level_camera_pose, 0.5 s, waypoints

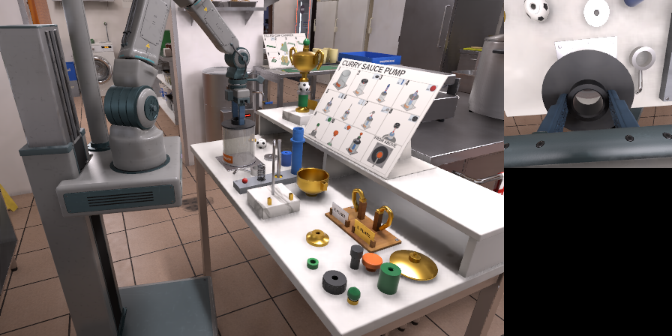R -53 358 1229, 0 100 0, 41 0 -91, 52. Base. Camera 527, 0 41 91, 100 0 0
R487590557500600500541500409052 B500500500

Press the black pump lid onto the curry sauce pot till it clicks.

R487589557500600500540500409067
